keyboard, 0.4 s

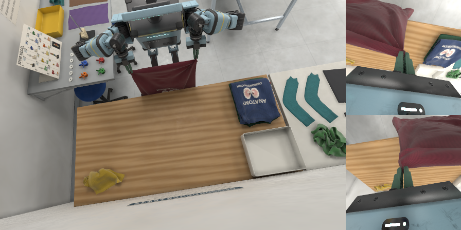R -358 953 631, 6 95 -30, 97 1 24, 5. L 63 918 691, 2 95 -30, 100 0 7, 3. Base. Camera 1270, -8 94 32, 100 9 0

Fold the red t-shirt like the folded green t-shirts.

R> d7 f30 s42 k1 L> d9 f37 s55 k1 x3
